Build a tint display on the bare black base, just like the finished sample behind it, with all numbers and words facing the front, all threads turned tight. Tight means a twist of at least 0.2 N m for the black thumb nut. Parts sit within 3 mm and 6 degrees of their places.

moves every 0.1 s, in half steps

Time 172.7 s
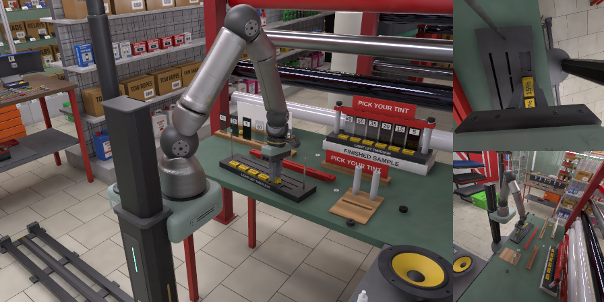C526 R536672546496599486428487431021e509534523

hold
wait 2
R500506500
R499510502
R500508504
R500504504503500499500
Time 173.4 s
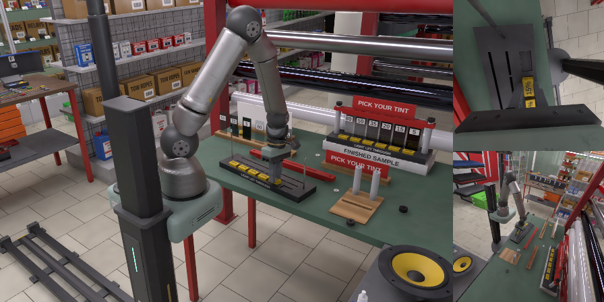C526 R536673547496599486428487431021e510535524

R501506503517500496500
R500510500528500494500
R500510500520500494500
hold
hold
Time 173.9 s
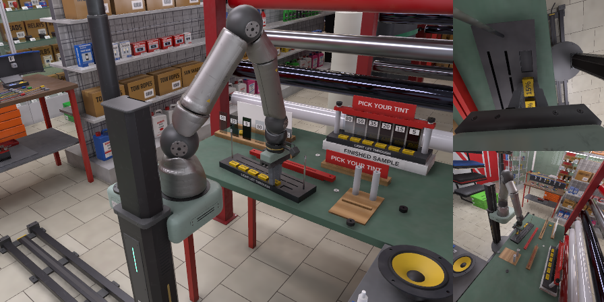C526 R536675546500600500428500430021e510534518

R501500503500500500513
hold
hold
hold
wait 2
R499480502500498500500
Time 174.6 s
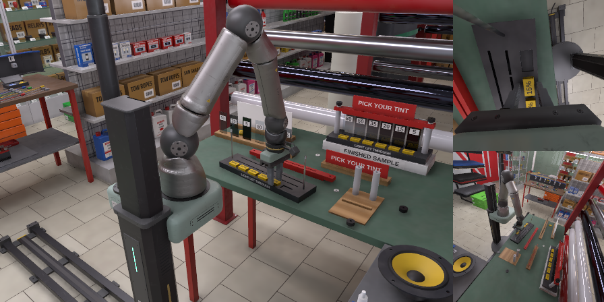C526 R536675547500600500428500430034e510534519

R497460512500494500506
R490450546500482500500e469482490
R483448582502470501500
R478452605502460501500
R473462618500454500500
